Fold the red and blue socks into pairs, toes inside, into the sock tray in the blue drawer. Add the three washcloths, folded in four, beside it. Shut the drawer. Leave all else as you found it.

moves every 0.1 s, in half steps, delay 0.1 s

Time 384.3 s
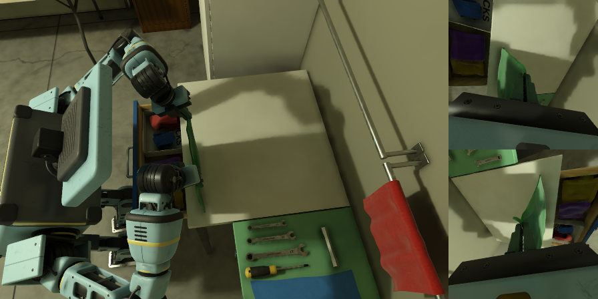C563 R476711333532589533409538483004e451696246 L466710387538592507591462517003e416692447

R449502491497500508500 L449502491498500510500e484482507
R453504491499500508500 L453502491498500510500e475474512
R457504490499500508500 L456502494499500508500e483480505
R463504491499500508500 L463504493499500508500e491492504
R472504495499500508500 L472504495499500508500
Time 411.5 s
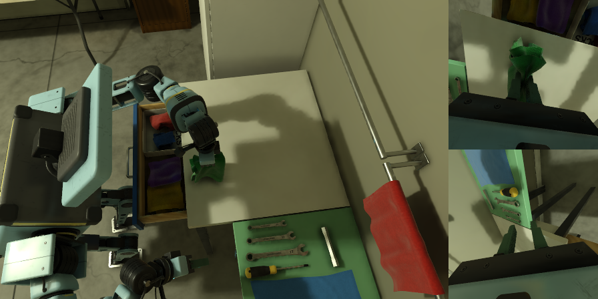C563 R483740278568570522431571487030e412720198 L483742362500600500485500599011e434706420

L450498497e488494530
L452496497496500499500e491500527
L452498495e491504525
L452500495496502499500e489498525
L452500495496500501500e489502526
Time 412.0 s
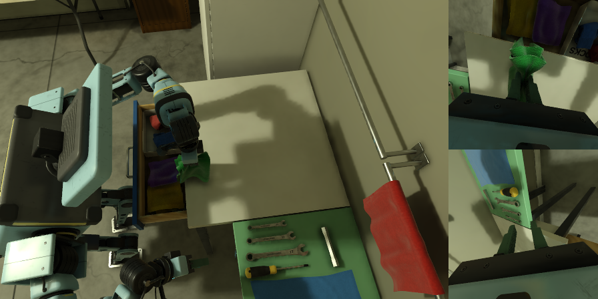C563 R483740278568570522431571487030e412720198 L470741361501600497485503599011e431704428

L448500495494500501500e489500525
L446504494494500499500e489504526
L444508494494500499500
L442512494494500501500
L444514494494500501500
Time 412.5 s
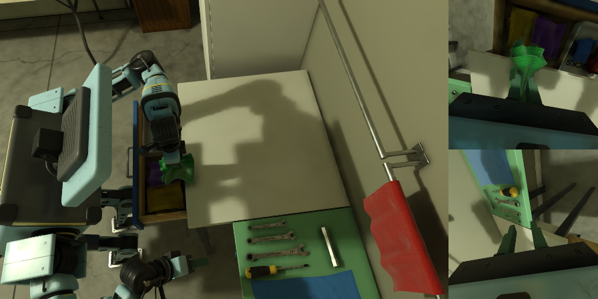C563 R483740278568570522431571487030e412720198 L456742360502600493485507599011e428704435

L446518494
L454520494494500499500
L462520495494500499500
L472522495494502501500
L483524495492502501500
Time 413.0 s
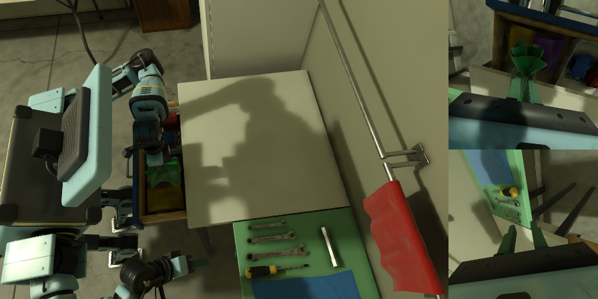C563 R483740278568570522431571487030e412720198 L441747358502599488485512598011e427707439

L491530496492500499500
L492536497492500499500
L493542495490500498500
L495544495490500498500
L496544497490500498500
